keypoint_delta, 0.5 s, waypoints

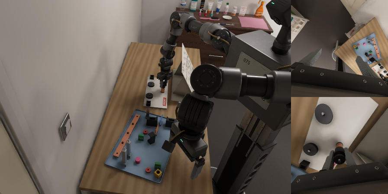R 186 1093 1392, 0 100 0, 80 0 60, 31. L 144 614 418, 0 100 0, -46 0 89, 110. Base. Camera 1952, 3 66 75, 100 -5 0

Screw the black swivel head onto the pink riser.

R500500501508500551494500448 L500500500501500501501500501 B500500500
